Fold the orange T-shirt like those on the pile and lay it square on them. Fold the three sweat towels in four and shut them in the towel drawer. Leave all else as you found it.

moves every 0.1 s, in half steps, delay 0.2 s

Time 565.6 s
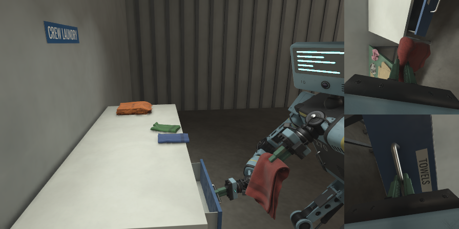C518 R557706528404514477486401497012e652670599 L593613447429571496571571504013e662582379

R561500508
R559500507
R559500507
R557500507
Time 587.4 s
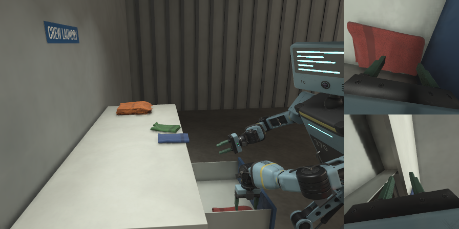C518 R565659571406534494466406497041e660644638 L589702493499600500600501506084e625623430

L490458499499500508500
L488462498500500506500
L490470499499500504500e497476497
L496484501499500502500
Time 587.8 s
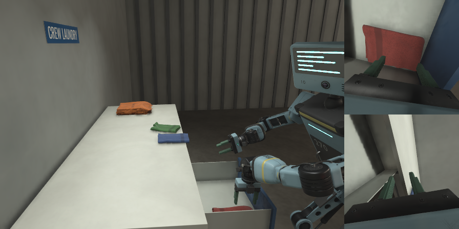C518 R565659571406534494466406497041e660644638 L586693493494600500600506506084e624618427

L499494502
hold
hold
R492498487499502497503 L498482495500500506497
R480494472500504494505 L496460488498500512493
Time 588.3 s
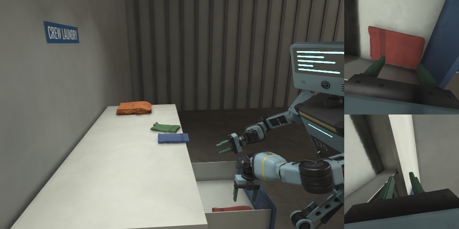C518 R565659571406534494466406497041e660644638 L586691493493600500600507506084e624616427

R468492457501504492500 L493438478499500516500
R459492446501504490500 L492428474499500523496
R459490442500504487500 L491430470499500529500
R460490444500504487500 L494440468498500531497e514456458
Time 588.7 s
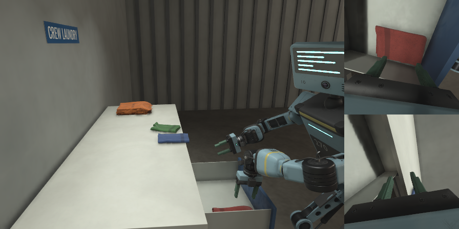C518 R560658564408538496462408498046e650648628 L585681490483599499598517506073e625609421

R462492449499504489500 L495448466498500531500
R466492452501504490500 L495452466497500533497
R467492455501504492500e455488445 L496458467497500533500
R467492455499504491500 L497464465497500533497
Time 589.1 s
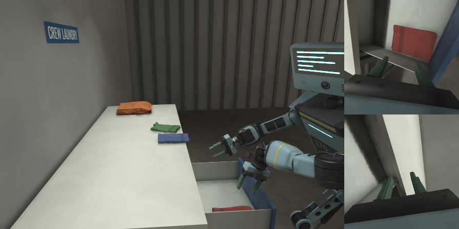C518 R551656552412547499453412500046e638649614 L583668483460591497591541506067e629601411

R466492457499504489500 L497468465499500534500
R468494457501504490500 L497474465499500534500
R469492456501504492500 L496478467497500533500
R469492456499502491503 L498480468497500535495
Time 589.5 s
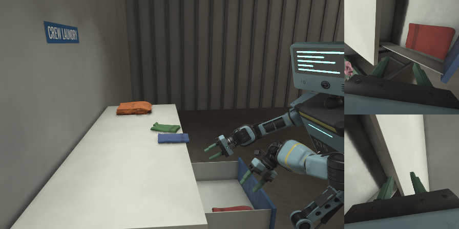C518 R544654542415553502447415501046e629646602 L583660475437578496578563505064e634599403

R469492456499502491500 L499482466497500535500
R468492457501504492500 L499482466497500533500e520508471
R468492457501504492500 L498484468499500534500e519508475
R470494458501504492500 L498486468499500534497
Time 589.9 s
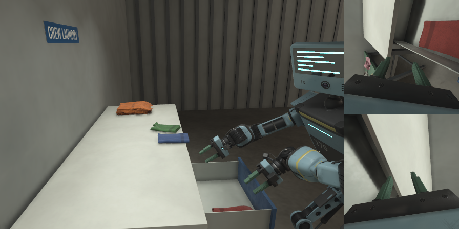C518 R537652532419559504441419503049e623642589 L582655468419559495559581503059e638602397

R476494466500502494500 L500490475497500527500
R484496478499502496500 L501494484498500518500
R492496491 L501498492
hold
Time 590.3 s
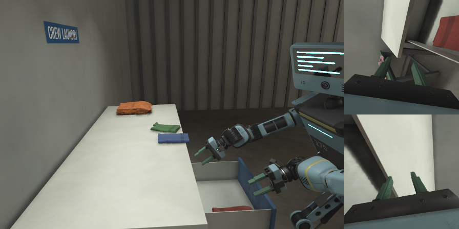C518 R531651524423564506437423504049e619637578 L582652461408540494540592502056e642605392

hold
hold
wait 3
R497500501
hold
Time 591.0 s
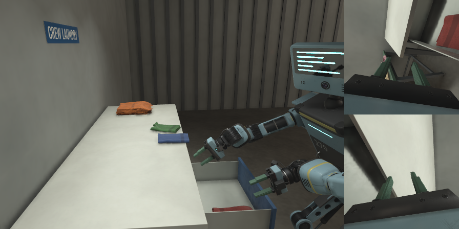C518 R530651523423564506436423505049e619637578 L582652461408538494538592502056e642605392

R500500500
hold
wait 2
B500498500
B501496500
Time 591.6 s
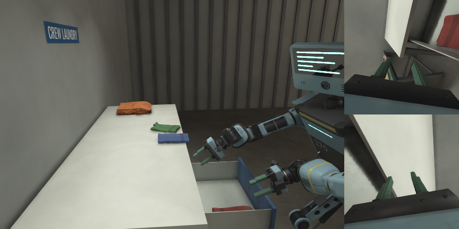C518 R530651523423564506436423505049e619637578 L582652461408538494538592502056e642605392

B501494500
B502492500
B502490500
B502488500
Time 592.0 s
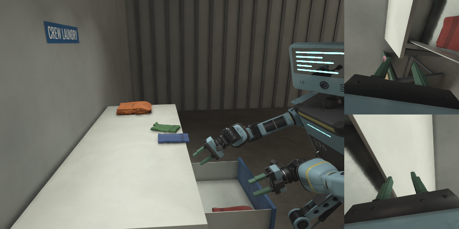C518 R529651526423564506436423504049e618637580 L582652463408538494538592502056e641605395

B502485500
B503483500
B503482500
B504481500
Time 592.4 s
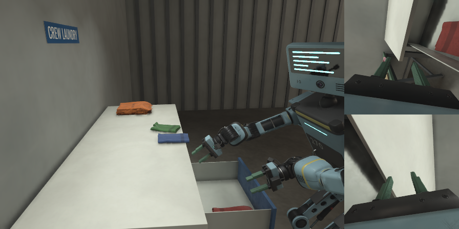C518 R528651532423564506436423505049e617637586 L580652469408538494538593502056e640605401

B504479500
B504477500
B504475500
B505473500
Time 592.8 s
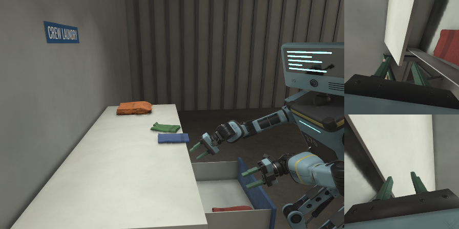C518 R526651541423564506436423504049e615637595 L578652478408538494538592502056e638605410

B505472500
B505471500
B506469500
B506468500
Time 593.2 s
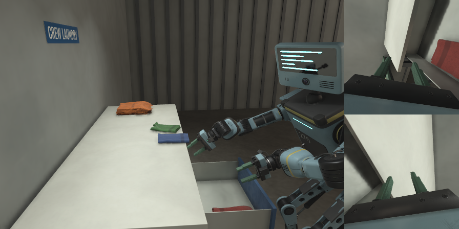C518 R523651554423564506436423505049e612637608 L575652491408538494538592502056e635605422

B506467500
B506466500
B506464500
B506463500
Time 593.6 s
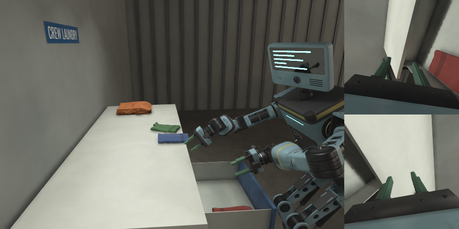C518 R519651568423564506436423504049e608637622 L571652505408538494538592502056e631605437

B507463500
B507463500
B507462499
B507461499
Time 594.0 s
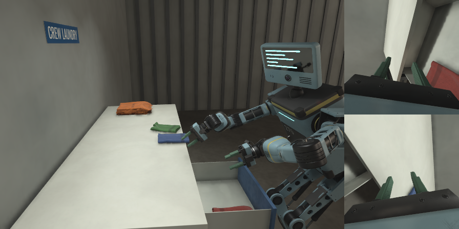C518 R515651584423564506436423505049e604637638 L567652522408538494538592502056e627605453

B507460500
B507461500
B507460500
B507460500
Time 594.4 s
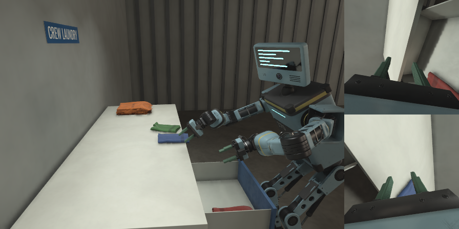C518 R511651602423564506436423505049e600637656 L563652539408538494538592502056e623605470

B507460500
B507461500
B507461500
B507461500
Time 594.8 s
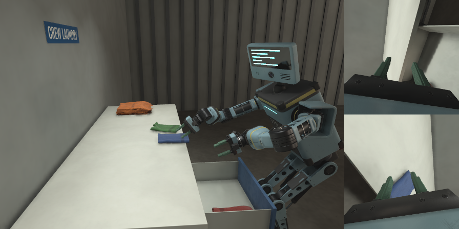C518 R507651620423564506436423505049e596637673 L559652557408538494538592502056e619605488

B507462500
B507462500
B507462500
B506463500
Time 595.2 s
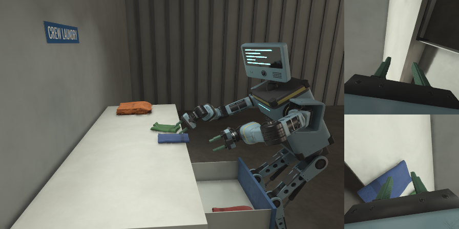C518 R503651636423564506436423505049e592637690 L555652574408538494538592502056e614605505

B506465500
B506466500
B506466500
B506467500
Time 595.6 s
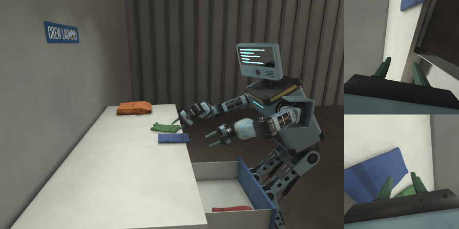C518 R499651652423564506436423505049e588637706 L551652589408538494538593502056e611605521

B506469500
B506470500
B505472500
B505473500
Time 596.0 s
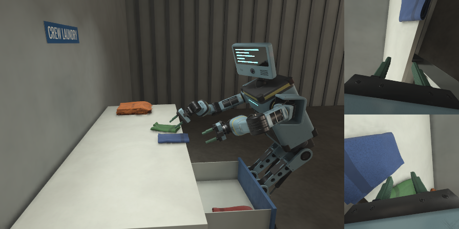C518 R496651666423564506436423505049e585637720 L548652603408538494538592502056e607605534

B504474500
B504476500
B504478500
B504480500
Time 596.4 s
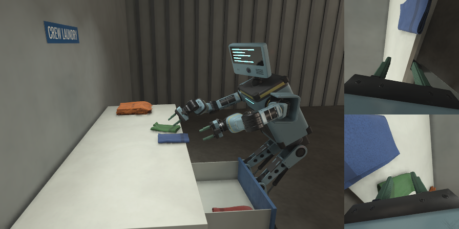C518 R493651678423564506436423505049e582637731 L545652615408538494538592502056e605605546

B503482500
B503483499
B503485499
B502487500
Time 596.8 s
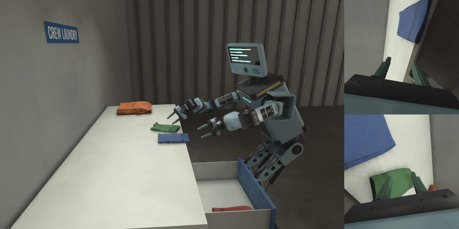C518 R491651686423564506436423505049e580637740 L543652623408538494538592502056e602605554

B502489501
B502491500
B501494500
B501496500
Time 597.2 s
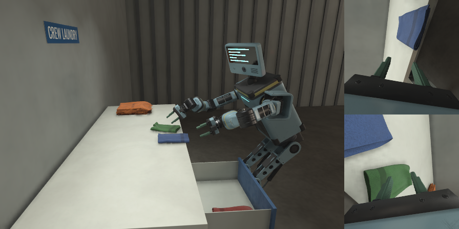C518 R490651691423564506436423505049e579637745 L542652628408538494538593502056e601605559

B500497500
hold
hold
hold
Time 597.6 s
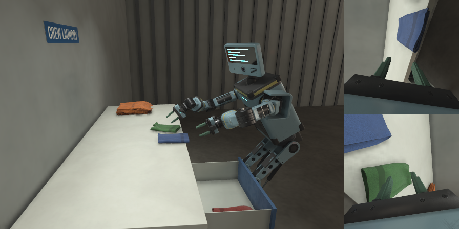C518 R490651692423564506436423505049e579637746 L542652629408538494538592502056e601605560

hold
hold
R497508501
R496516501
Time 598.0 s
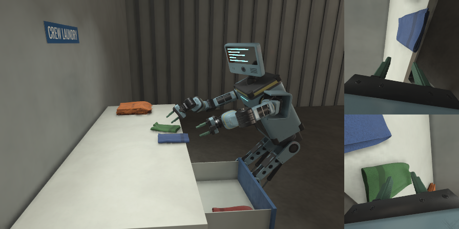C518 R490651692423564506436423505049e579637746 L542652629408538495538592502056e601605560

R494526500
R492530499
R491532501
R492530499498500499500
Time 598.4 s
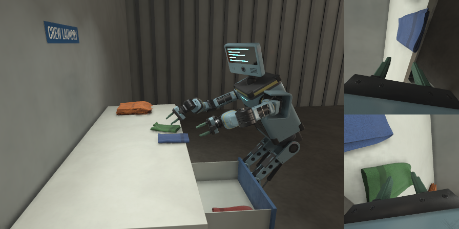C518 R488656692423564506436423505049e580638745 L542652629408538494538592502056e601605560

R494526500
R494518500
hold
R500502500
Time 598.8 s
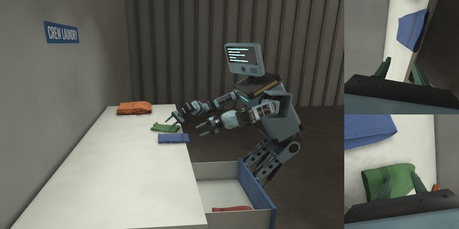C518 R487662692424564506436423505049e580640744 L542652629408538494538592502056e601605560

hold
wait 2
R500502500
hold
R500504500
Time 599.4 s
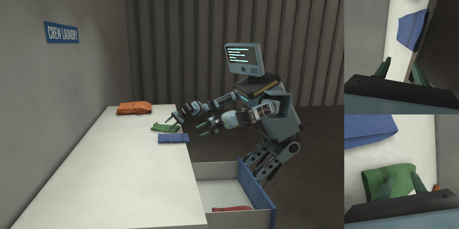C518 R487662692424564506436423505049e580640745 L542652629408538494538592502056e601605560

R500504500
R500504500
R500504500
hold
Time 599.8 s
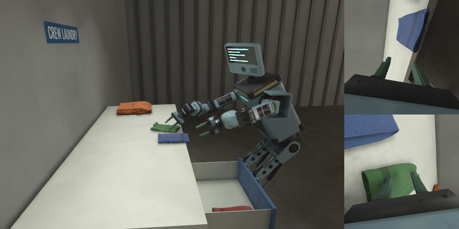C518 R487663692424564506436423505049e581640744 L542652629408538494538592502056e601605560

R500502500
R500504500
hold
R504504499500498500500
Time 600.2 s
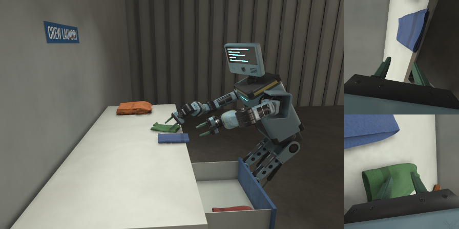C518 R487664692424564506436423505049e581641744 L542652629408538494538592502056e601605560

R508504501500496500500
R513504500500494500500
R517504499500492500500
R521504501500488500500
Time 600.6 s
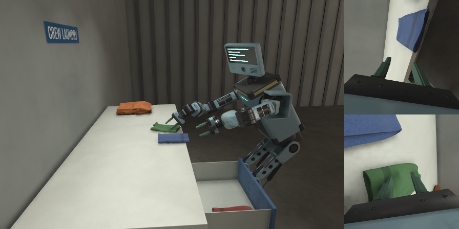C518 R488664692423564504436423504049e582642746 L542652629408538495538592502056e601605560

R525504502500488500500
R527504501500486500500
R530506500501486498500
R527504501501486498500
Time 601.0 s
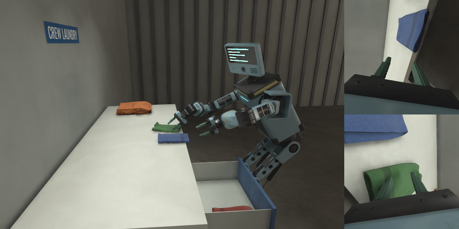C518 R494665692423564496436423497048e584645753 L542652629408538495538592502056e601605560

R529506501500486500503
R529506501500486500503
R529504501500486500500
R527504501501486498500
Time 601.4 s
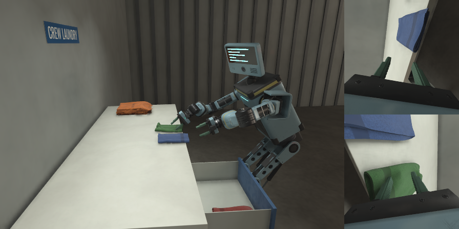C518 R500666693424564488437423491051e586647759 L542652629408538495538592502056e601605560

R525504500501488498500
R521504501500490500500
R516504501500492500500
R510506501501494498500
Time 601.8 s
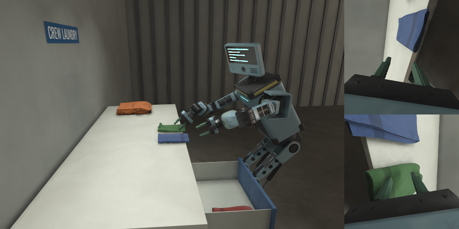C518 R505666693425564481438423485051e589648765 L542652629408538495538592502056e601605560

R504506499
hold
hold
R502490501499502502500 L497502503499500502500
R504476501499502504503 L496506507501500504500
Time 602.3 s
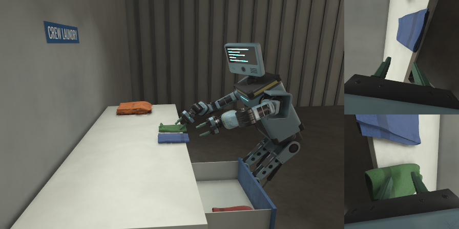C518 R506666693426564479438423483050e589648766 L542652629408538494538592502056e601605560

R509464503497504509500 L493514515499500508500
R515460505495506515500 L491518520498500512503
R528470512495506520500 L492520525500500513500
R540480518494506523500 L491522527501500511500
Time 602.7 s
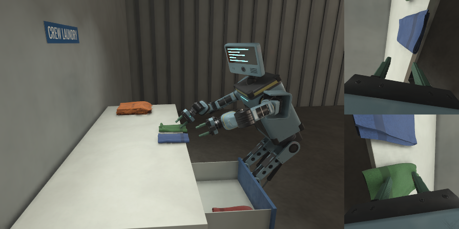C518 R508660693422559480442420485053e590649768 L540654631406534494534594502056e598609564

R548488521494506523500 L493524527499500508500
R547492522495508521504 L493522527499500508500
R546498520495508521500 L493524527499500508500e480520535
R547506518495508521500 L492526529499500508500
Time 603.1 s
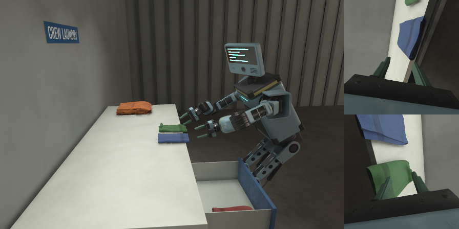C518 R517656697412545482456411491053e598654774 L539659637404526494526597502059e594615571

R545516517497508522500 L492526529499500508500
R539526515497508520503e545528517 L493526527499500508503
R531534515497508520500e544526513 L494526525501500511500
R521540513497508522500e545530505 L492526523501500511500
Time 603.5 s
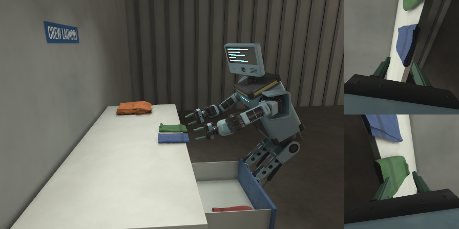C518 R527658701405529486471404496060e607661779 L537665644402520494520598501059e590621579

R512548508497508520500e539530496 L491524520499500510500
R506550506497508516500 L490520516499500510500
R502540505499506510500 L495514509500500506500
R501528503500504506500 L498510506501500504500
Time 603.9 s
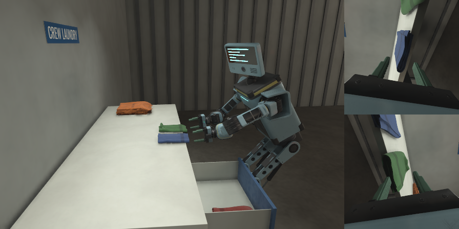C518 R531667704401514492486401499060e616668779 L535670649401512494512599501062e589627585

hold
R500504500
hold
hold
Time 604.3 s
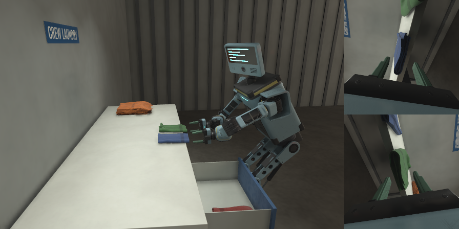C518 R532672704401509494491400500060e618669777 L534672650401509494508600501062e589628587

R498508499500500500503 L496502499
R493516496500500500505 L492504499
R485520495 L484506499
R477516494 L477504499
R470510494 L473504499
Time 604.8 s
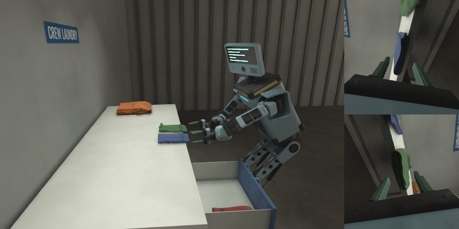C518 R531675704401510494490400500065e618670776 L533672649401509494509600501062e589628587

R466504495 L469502498500500500497e494490506
R465502497 L466500499500500500497
R466500499 L466500499
R473500499 L475500498
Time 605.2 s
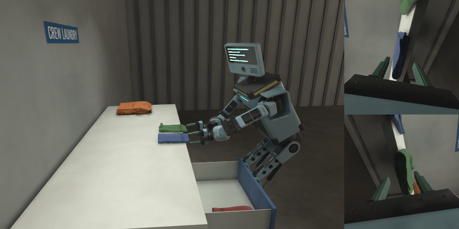C518 R524677702401509494491400500065e615669773 L526673649401508494508600501059e588627588

R482500498500500500483 L484500499500500500489
R492500497 L492498499
R498498499500500500479 L498498499500500500488
hold
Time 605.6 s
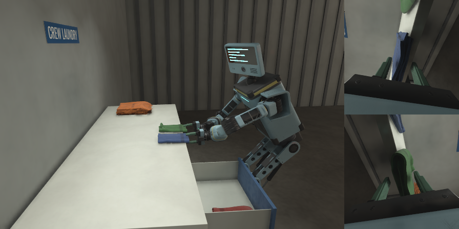C518 R519677702401509494491400500050e613669771 L521673649401508494508600501048e588627589

R500498500500500500490 L500500500500500500489
R500498500
R499498502500500500497
Re494494504
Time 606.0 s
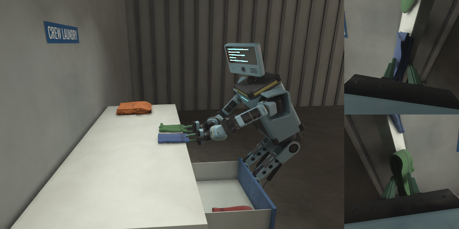C518 R519676702401509494491400500027e612669771 L521673649401508494508600501025e588627588

R500500500
hold
R500500500500500500490 L500500500500500500490
hold
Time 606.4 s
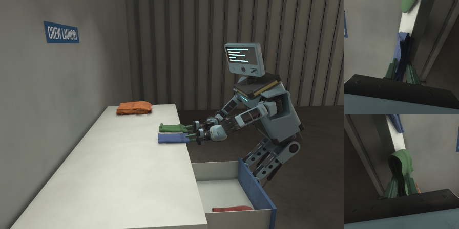C518 R519676702401509494491400500024e612668772 L521673649401508494508600501025e588627589

hold
hold
R500502500500500500492 L500502500500500500492
R500502500500500500492 L500502500500500500492
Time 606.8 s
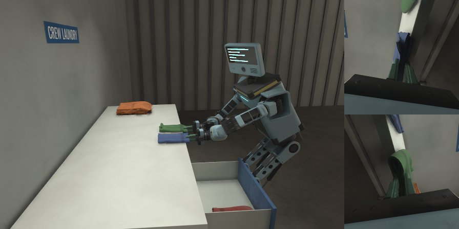C518 R519676702401509494491400500016e612668772 L521673649401508494508600501016e588627589

R498502499501500498494 L500502500500500500494
R498504499501500498494 L500502500500500500494
R498504499500500500495 L500502500499500497495
R497504501500500500495 L500502500499500497495
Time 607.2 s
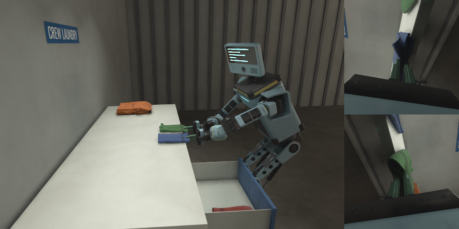C518 R519675702401509494491400500010e612668772 L521673649401508494508600501010e588627589

R496504501501500498495 L498500499500500500495
hold
hold
hold
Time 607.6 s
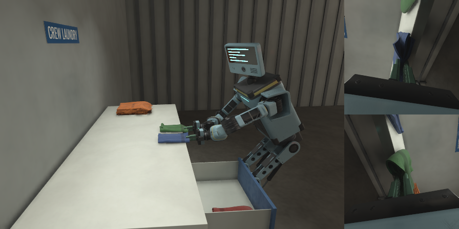C518 R519675702401509494491400500010e612668772 L521673649401509493509600501010e588627588

hold
R502490501501500498500 L504490501501500498500
R504474501500498494500 L506474500499502496500
R502454501501498490500 L504456499501502492500
R498440499501500490500 L498446499502500488500e496452482
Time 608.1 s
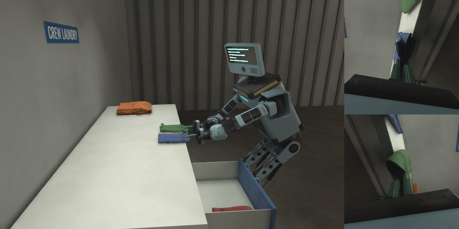C518 R520673702401511494489401499010e611667773 L522670649401511494511599501010e588625587

R489438501500500487500 L492440499500500487500e494446485
R483440501501500485500 L485440499501500485500e496446486
R479440499501500485500 L481440500501500485500
R479442499501500485500 L479440499501500485500
